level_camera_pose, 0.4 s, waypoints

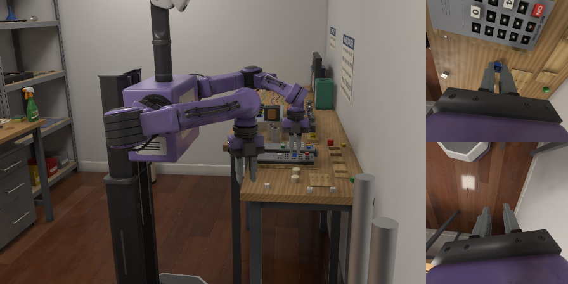R 79 447 1141, 0 100 0, 98 0 19, 28. L 292 505 1550, -1 100 0, 99 0 -14, 15. Base. Camera 589, -1 29 96, 100 3 0
R520612535500600500598500519028 L573626638499600500599500486015 B500500500

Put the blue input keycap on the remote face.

L588630650500600500599500483000
